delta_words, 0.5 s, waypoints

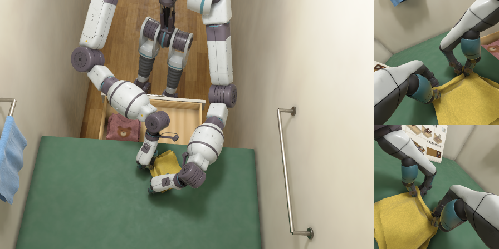R -3 1558 581, 13 99 -4, -60 4 -80, 0, tips 22 45 154, 31 63 155, 6 64 154. L 51 1561 482, -1 99 12, 97 -2 25, 0, tips 22 -55 152, 30 -75 155, 5 -74 155. Base. Camera 2385, 10 88 46, 99 -11 0

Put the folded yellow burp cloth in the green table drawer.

R up 3 away 1 tipaway 0t502529489i497480492m501492496 L right 1 up 4 near 2 tipaway 0 open 1t503477490i499518494m501509496 B500500500
